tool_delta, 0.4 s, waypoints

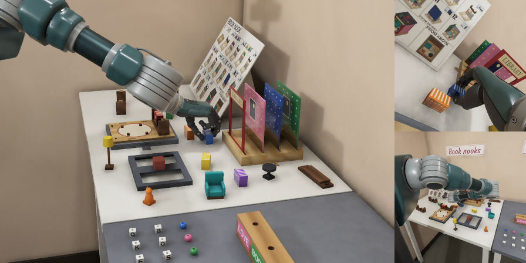R 36 635 1444, 33 94 9, 91 -34 24, 21, tips 15 29 125, 24 64 126, 6 64 126, -10 40 66, -22 39 60. Base. Camera 1462, 0 40 92, 100 -1 0

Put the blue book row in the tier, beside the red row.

R500500500501501500483t502519493i499492497m500492496r500500496l501500497 B499500500
